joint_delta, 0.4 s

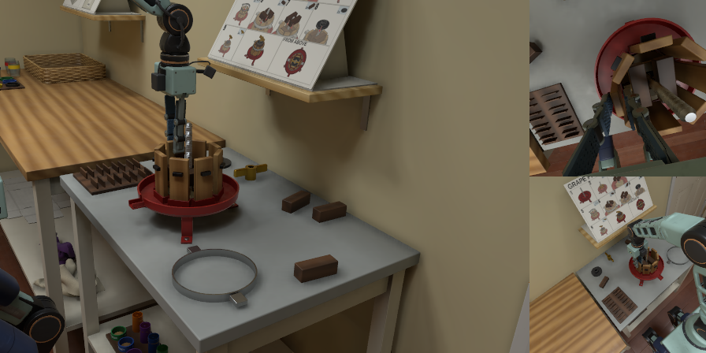R joints -8 21 -13 108 5 52 -10, 478 -28 165, -1 -1 -100, 5 -100 1, 22. Torso joints 294. Base. Camera 19 -1106 550, 51 77 -37, 84 -54 5

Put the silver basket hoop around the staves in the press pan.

R499490499494497515502504 B500500500
